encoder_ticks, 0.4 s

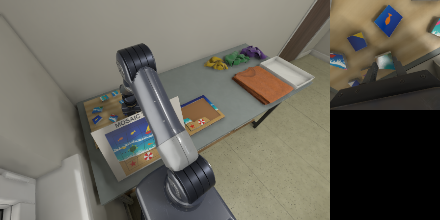R joints -3 60 79 4 47 19, 538 38 843, -9 4 -99, -32 -95 -1, 45. Torso joints 572. Base. Head -29 53. Camera 7 118 1590, 53 -29 -80, -48 -88 0
2011,2727,2945,2089,2581,2266,45,572,0,0,2048,1720,2648

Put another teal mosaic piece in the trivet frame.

2012,2719,2946,2085,2590,2262,39,572,0,0,2048,1720,2648
